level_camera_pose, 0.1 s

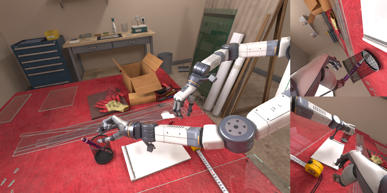R 143 468 572, 3 96 -27, -96 -6 -29, 25, tips 15 27 124, 24 66 125, 6 67 125, -10 40 66, -22 39 60. L -221 454 454, -94 25 -22, 23 -1 -97, 35, tips 15 -22 124, 24 -73 125, 6 -71 125, -10 -41 65, -21 -39 59. Camera 579, -5 53 85, 100 9 0
R536617393503596473404494471025t500500500i500500500m500500500r500500500l500500500 L445613364406525478523499403035t500500500i500500500m500500500r500500500l500500500

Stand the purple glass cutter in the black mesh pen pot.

Rt500500499m500499499 L448611364406525478523499403034i500501500l501500500
